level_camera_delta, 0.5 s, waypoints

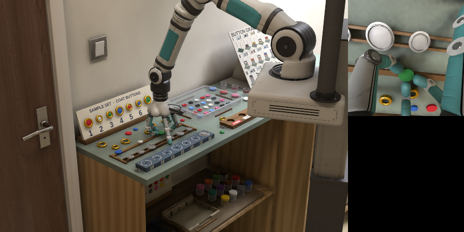R -59 947 1994, 0 100 0, -100 0 -1, 27, tips 0 -21 132, 111 -36 131, 13 17 133, -13 18 132, -109 -35 133. Base. Camera 955, 0 40 92, 100 1 0

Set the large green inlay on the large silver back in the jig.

R500500500500500499480t500503499i498501502m497495498r502496498l501500501 B500500500
